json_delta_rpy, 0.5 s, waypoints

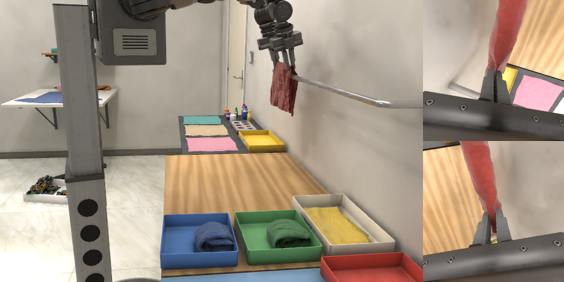R 656 -1 439, 30 5 -95, 93 -23 29, 11. L 700 179 437, 25 -12 -96, -93 23 -28, 2. Base. Camera -106 -1198 537, 33 90 -28, 94 -34 1

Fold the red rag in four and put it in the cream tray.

{"right": {"position": {"x": -3.0, "y": 0.0, "z": 9.4}, "grip": 0.05}, "left": {"position": {"x": -3.2, "y": 1.8, "z": 9.8}, "rotation": {"roll": 0.0, "pitch": 0.1, "yaw": 0.0}, "grip": 0.01}}
